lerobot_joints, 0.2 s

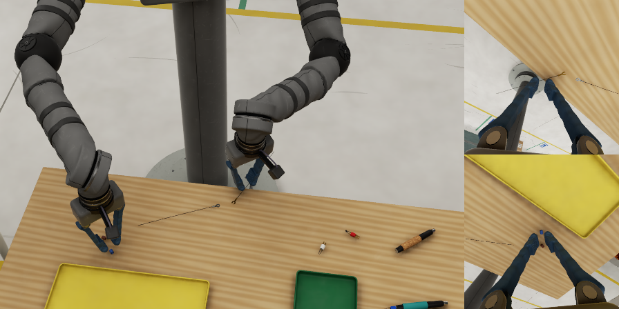R joints 73 27 -72 53 -142 108 -39, 685 -279 41, 0 0 -100, 47 -88 0, 14. L joints 54 10 -51 77 108 -141 -56, 553 45 25, -11 -3 -99, 33 -95 0, 14. Camera 1490 -120 1253, -64 9 -77, 14 99 0
{"right_j1.pos": 73.3, "right_j2.pos": 27.2, "right_j3.pos": -72.2, "right_j4.pos": 52.5, "right_j5.pos": -142.2, "right_j6.pos": 107.7, "right_j7.pos": -39.0, "right_grip.pos": 11, "left_j1.pos": 54.0, "left_j2.pos": 9.7, "left_j3.pos": -51.1, "left_j4.pos": 77.1, "left_j5.pos": 107.8, "left_j6.pos": -141.4, "left_j7.pos": -55.9, "left_grip.pos": 11}

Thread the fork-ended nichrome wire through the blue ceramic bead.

{"right_j1.pos": 73.3, "right_j2.pos": 27.3, "right_j3.pos": -72.2, "right_j4.pos": 52.6, "right_j5.pos": -142.2, "right_j6.pos": 107.7, "right_j7.pos": -39.0, "right_grip.pos": 11, "left_j1.pos": 58.3, "left_j2.pos": 9.8, "left_j3.pos": -56.7, "left_j4.pos": 72.1, "left_j5.pos": 116.5, "left_j6.pos": -143.9, "left_j7.pos": -76.1, "left_grip.pos": 11}
